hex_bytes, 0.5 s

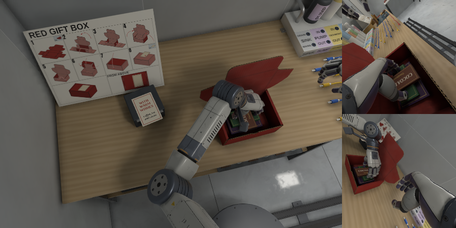R 488 694 375, -15 98 12, -76 -19 62, 36, tips 15 21 124, 21 72 125, 3 73 125, -12 73 122, -27 75 109. L 273 868 344, 0 100 0, -97 0 -26, 65, tips 15 -7 124, 21 -87 126, 4 -87 125, -13 -87 122, -28 -90 109. Base. Camera 921, 0 93 37, 100 0 0

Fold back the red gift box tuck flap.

800800800800800800A0C80080080080080080080080080080080080080080080083A97142382185D6F79C68007388018008CF8028008CB8028008C58018058D2805800800800
